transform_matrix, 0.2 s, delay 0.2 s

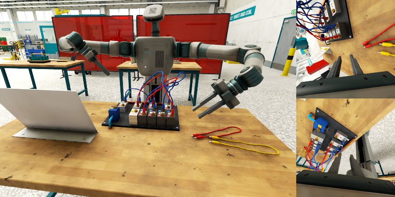R 391 -276 1121, -29 56 -78, -88 -47 0, 34. L 673 257 1010, 4 -75 -66, 8 66 -75, 34. Base. Camera 1347 117 1327, -93 -12 -36, -13 99 0
right matrix: 0.365 -0.883 -0.294 0.391 -0.685 -0.469 0.557 -0.276 -0.630 -0.002 -0.777 1.121; gripper: 0.034
left matrix: -0.996 0.078 0.041 0.673 0.021 0.657 -0.753 0.257 -0.086 -0.750 -0.656 1.010; gripper: 0.034
base: 0.000 0.000 0.000

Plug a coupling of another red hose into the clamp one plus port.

right matrix: 0.366 -0.883 -0.294 0.392 -0.685 -0.469 0.558 -0.276 -0.630 -0.003 -0.776 1.121
left matrix: -0.750 0.630 0.201 0.656 0.330 0.620 -0.712 0.266 -0.573 -0.468 -0.673 0.970
